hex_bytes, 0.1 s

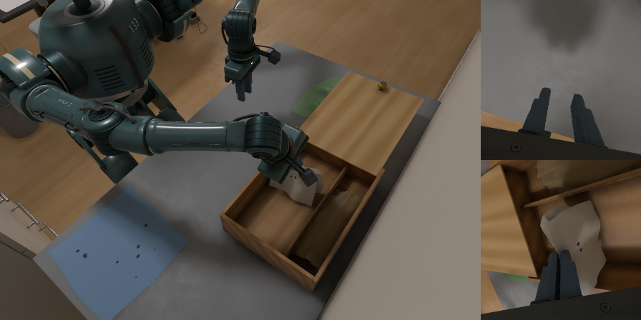R 91 597 421, 37 87 33, -54 49 -69, 2. L -26 614 688, 0 100 1, -49 1 -87, 28. Base. Camera 739, -5 80 59, 100 6 0

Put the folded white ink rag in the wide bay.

8018477F67E27FA800FFF800800800800800800BFD800800800
